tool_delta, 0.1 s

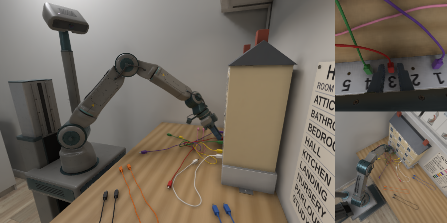R 251 346 772, 56 81 -18, 32 0 95, 23. Base. Camera 1268, 0 26 96, 100 2 0

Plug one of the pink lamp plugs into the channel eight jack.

R502500481500500500500 B500500500
